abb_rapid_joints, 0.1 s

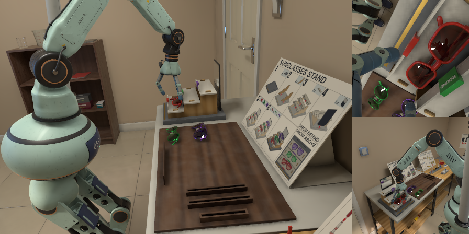R joints -32 30 103 -1 50 31, 361 257 111, -17 -4 -98, 98 3 -17, 126, tips 0 -24 145, 82 47 140, -82 47 140. Torso joints 276. Base. Camera 386 -872 473, 0 92 -40, 100 -3 -9
MoveAbsJ [-32.4,30.1,103.2,-1.0,49.6,31.3], vmax, fine, tool0;
g_MoveTo 126.3;
Set_thumb [0.0,-24.1,145.1];
Set_index [82.2,47.1,140.4];
Set_middle [-81.8,47.4,140.4];
Set_torso [276.3];
Set_base [0.0,0.0,0.0];

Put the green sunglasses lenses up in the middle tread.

MoveAbsJ [-30.3,25.8,105.9,-1.1,51.4,29.3], vmax, fine, tool0;
g_MoveTo 126.2;
Set_thumb [0.0,-24.2,145.3];
Set_index [82.1,47.0,140.5];
Set_middle [-81.7,47.4,140.5];
Set_base [0.2,0.0,0.0];
